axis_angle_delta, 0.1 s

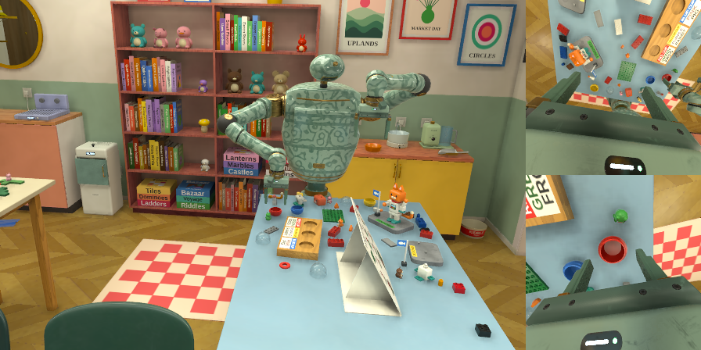R 392 -197 848, 0 0 -100, 0 -100 0, 77. L 482 184 1202, 0 0 -100, 0 -100 0, 110. Base. Camera 2169 -87 1590, -94 -9 -33, -10 99 2

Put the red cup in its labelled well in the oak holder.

right position: 0.0 0.0 -0.7
left position: 0.0 0.0 0.0
